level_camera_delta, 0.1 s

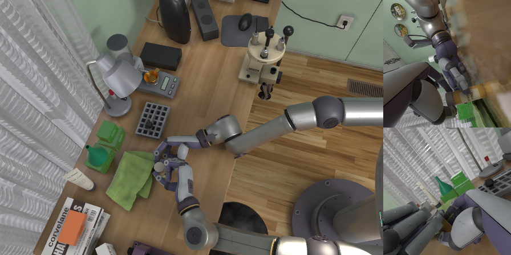R -168 985 295, -51 27 -81, -85 -4 53, 22, tips 17 31 137, 24 70 137, 6 69 137, -11 28 71. L -168 944 288, -84 28 47, -43 19 -88, 6, tips 16 -28 137, 24 -70 138, 5 -31 80, -11 -28 70. Camera 1025, -7 91 41, 100 7 0

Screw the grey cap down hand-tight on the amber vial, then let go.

R500500500500500500485t499520494i500491498m500489495r500500500 L499498500501500501494t501484497i499517494m500500500r500500499
